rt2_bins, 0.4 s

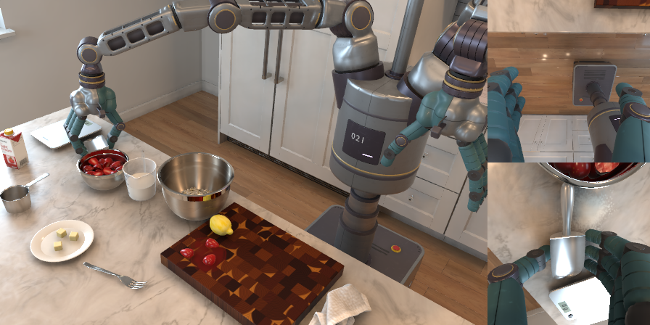R 798 -739 33, 8 -3 -100, 93 -35 9, 67, tips 0 -48 231, 37 46 234, 0 47 234, -37 48 234. L 511 328 269, 0 0 -100, 0 -100 0, 202, tips 0 120 232, 37 -117 234, 0 -117 234, -37 -117 234. Camera 1539 522 900, -66 -51 -56, -64 77 5

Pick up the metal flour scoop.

0 128 128 128 128 128 128 192 128 135 127 128 128 128 128 125 128 128 124 128 128 128 128 128 128 128 0 128 128 128 128 128 128 128 128 128 128 128 128
